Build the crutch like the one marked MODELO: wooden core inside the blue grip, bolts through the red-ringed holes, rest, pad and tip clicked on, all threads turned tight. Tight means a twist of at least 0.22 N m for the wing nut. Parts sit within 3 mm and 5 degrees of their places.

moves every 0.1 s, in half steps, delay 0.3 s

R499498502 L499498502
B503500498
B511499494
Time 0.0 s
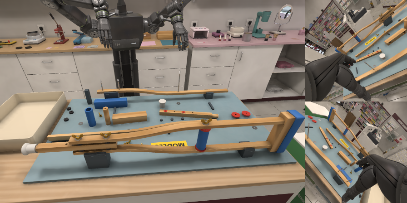C534 R443557474500600500527500404081t513490603i518589604m503590605r489590602l476588586e363506516 L532565483500600500473500596081t513510603i518411604m503410605r489410602l476412586e554508575

B523497487
B534496481
L497504490 B542495476
B549494472
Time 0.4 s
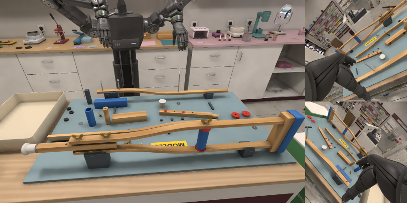C534 R442556472500600500526500403081t513490603i518589604m503590605r489590602l476588586e363506515 L532564480500600500474500597081t513510603i518411604m503410605r489410602l476412586e554508572

B553493470
R496498505 B554493469
B551494471
B547494473
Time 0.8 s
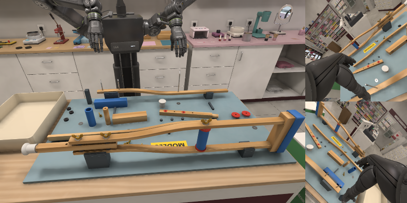C534 R436557453500600500519500402081t513490603i518589604m503590605r489590602l476588586e360506504 L526565454500600500481500598081t513510603i518411604m503410605r489410602l476412586e554508549

B540495477
B531496482
B519498489
B508499495
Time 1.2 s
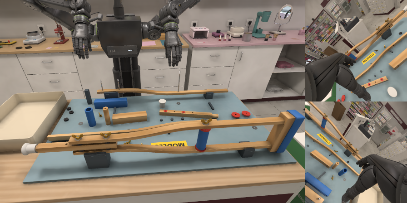C534 R427557433500600500511500401081t513490603i518589604m503590605r489590602l476588586e355506490 L516565427500600500489500599081t513510603i518411604m503410605r489410602l476412586e553508519

hold
hold
hold
hold
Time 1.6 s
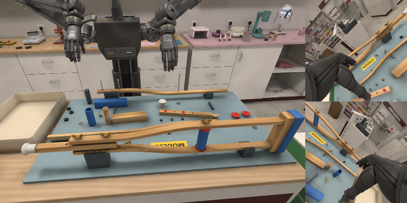C534 R423557427500600500508500400081t513490603i518589604m503590605r489590602l476588586e353506485 L512565418500600500492500600081t513510603i518411604m503410605r489410602l476412586e552507506

hold
hold
hold
hold
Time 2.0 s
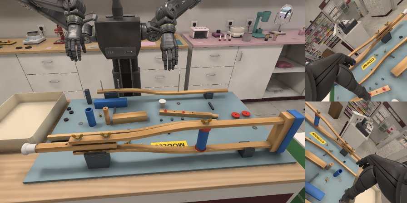C534 R423557428500600500508500400081t513490603i518589604m503590605r489590602l476588586e353506485 L513565419500600500492500600081t513510603i518411604m503410605r489410602l476412586e551508505

hold
Ri501500500r500493501l500499501
Rm501500500r500468497l501483506
Ri502500500m502500500r501447475l505456499
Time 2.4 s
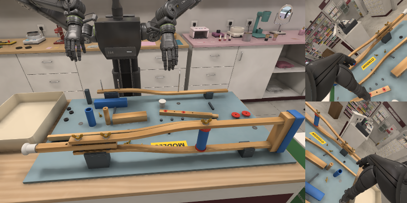C534 R423557428500600500508500400081t513490603i518589604m503590605r489590602l476588586e353506485 L513565419500600500492500600081t513510603i518411604m503410605r489410602l476412586e551508505

Rr502455458l506448476
Rr501477462l504465460
Rl501489469
R499500502l500501486
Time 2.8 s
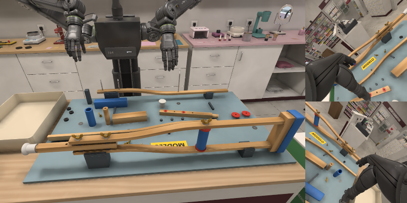C534 R423557427500600500508500400081t513490603i519589604m505590605r491545589l480555590e353506485 L513565419500600500492500600081t513510603i518411604m503410605r489410602l476412586e551508505

Rr501500498l500500495
R495508502500496500500t500505501i500492501m500494500r500501496l501500497
R489524502500488500500t500511501i500486501m500489500r500501496
R476546502500480500500t500512501i500487500m500488500l500500499
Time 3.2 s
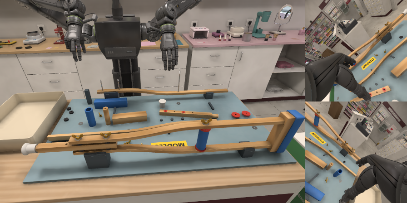C534 R423557427500600500508500400081t513489603i520589604m505590605r491533560l482533553e353506485 L513565419500600500492500600081t513510603i518411604m503410605r489410602l476412586e551508505

R465570502500470500500t500512500i500489500m500488500
R457586501500462500500t500512500i500488500m500488500
R452598502500456500500t500512500i500488500m500488500
R451602501500454500500t500511500i500495500m500489500e432594505
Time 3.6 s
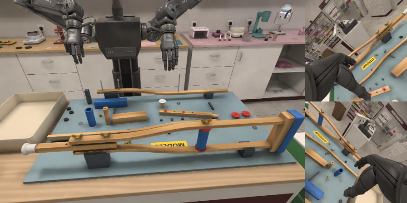C534 R421562427500600500515500401063t513501605i520575605m505578605r491534556l482533550e350509484 L513565419500600500492500600081t513510603i518411604m503410605r489410602l476412586e551508505

R451604501500454500500t500504500i500496500m500495500e435602508
R451604501500454500500t500503500m500496500e443604511
R451604501500454500500t500503499i500497499m500497499
R451604501499454497500t501520496i499490498m500490497r500500498l501500498e458588523
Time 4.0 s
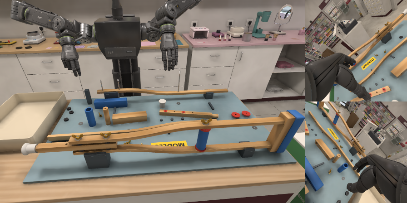C534 R413579427500600500540500408037t513514605i520564605m505564605r491534556l482533550e339522485 L513565419500600500492500600081t513510603i518411604m503410605r489410602l476412586e551508505

R451604501498454499500t500502500i500499500m500499500r501500500l501500500e469574521
R451604501498454499500t500497501i500503501m500503501r500500501
R451604501500454500500r500500501l500500501
R452600502500454500500
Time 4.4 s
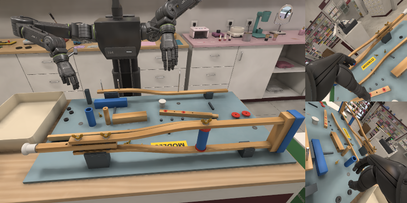C534 R405597427500600500563500422020t513525603i519557604m505557604r491534555l482533549e330538487 L512565419500600500492500600081t513510603i518411604m503410605r489410602l476412586e551508505

R457594501500458500500
R463580502497464501500
R470564502497472501500
R480542501497480501500
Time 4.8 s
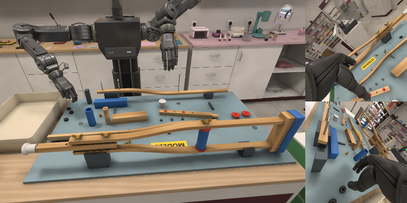C534 R397614427500600501581500442031t513518605i520562605m505562605r492534556l482533550e327548490 L512565419500600500492500600081t513510603i518411604m503410605r489410602l476412586e551508505

hold
R497506501
R501500503500498500500
hold
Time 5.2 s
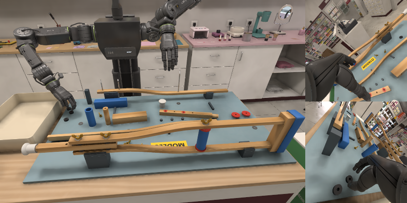C534 R392625427500600500590500456032t513517605i520562605m505562605r492534556l482533550e327553489 L512565419500600500492500600081t513510603i518411604m503410605r489410602l476412586e551508505

R501498503
hold
hold
hold
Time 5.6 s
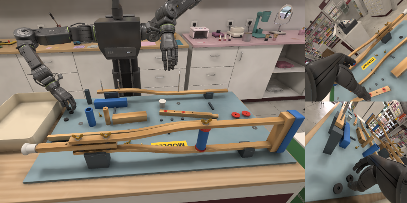C534 R392626427500600500590500457032t513517605i520562605m505562605r492534556l482533550e327554489 L512565419500600500492500600081t513510603i518411604m503410605r489410602l476412586e551508505

R501498504
R501496504
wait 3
R501510498
R501520496
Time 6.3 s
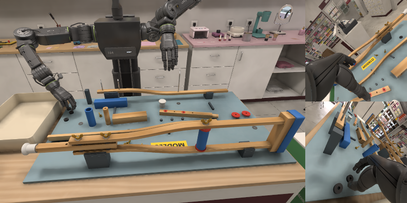C534 R391625427500600500590500457032t513517605i520562605m505562605r492534556l482533550e327554489 L512565419500600500492500600081t513510603i518411604m503410605r489410602l476412586e551508505

R502526494
R501522496e510502484
R500520500
R499516502
hold
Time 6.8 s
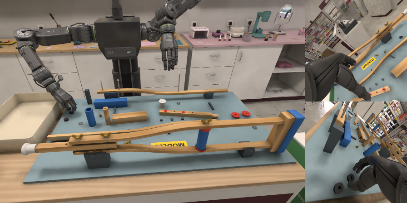C534 R392628426500600500590500457032t513517605i520562605m505562605r492534556l482533550e328555488 L512565419500600500492500600081t513510603i518411604m503410605r489410602l476412586e551508505

R499504502
hold
Rt500504500i500497500m500497500
Rt500506500i500491500m500492500
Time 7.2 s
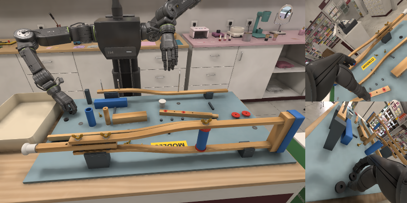C534 R392631426500600500590500457032t513517605i520562605m505562605r492534556l482533550e328555487 L512565419500600500492500600081t513510603i518411604m503410605r489410602l476412586e551507505

Ri500489500m500489500
Rt500506500i500494500m500495500
Rt500506500i500496500m500495500
hold
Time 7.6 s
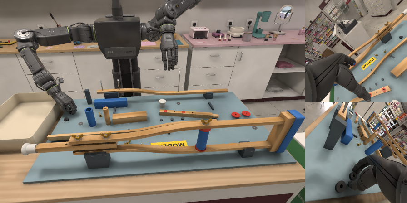C534 R391631426500600500590500457024t513520605i520556606m505557605r492534556l482533550e328555487 L512565419500600500492500600081t513510603i518411604m503410605r489410602l476412586e551507505

Rt500504499m500499500
Rt500508498i500497499m500498499r500500499l500500499
Rt500513496i499495498m500496498r500500497l500500498
Rt501515496i499494498m500495498l501500498
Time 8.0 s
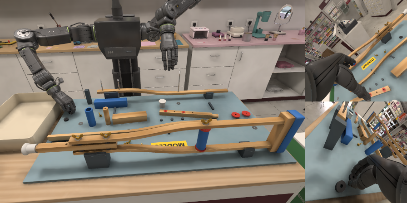C534 R391631426500600500590500457018t513521606i520551606m505551606r492534556l482533550e328555487 L512565419500600500492500600081t513510603i518411604m503410605r489410602l476412586e551507505

Rl501500498
Ri499492497m500494497r500500498l501500498
Rr500500498
Rt501512497i499493498m499495498r500500498l500500498
Rt501510498i499495499m499497499r500500498l500500498
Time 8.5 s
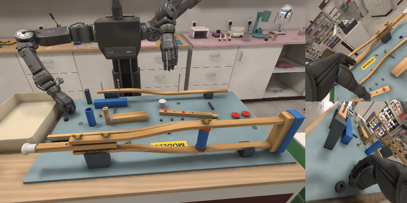C534 R391631426500600500590500457015t513524605i520551606m505551605r492534553l483533548e328555487 L512565419500600500492500600081t513510603i518411604m503410605r489410602l476412586e551508505

R501500503r500500498
Rr500500498l500501498
R501490503t502512497i499493498m500495498r500501498
R501472503t502513496
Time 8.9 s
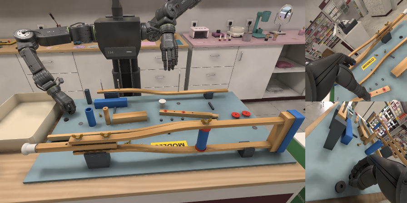C534 R391631426500600500590500457015t513523605i520551606m505551605r492534551l482533546e328555487 L512565419500600500492500600081t513510603i518411604m503410605r489410602l476412586e551507505

R507448505500498500500t502514496i499492497l500501499
R516428510500496500500i498492497r499501499
R525410518500492500500
R534394523500488500500l500501499e500466506
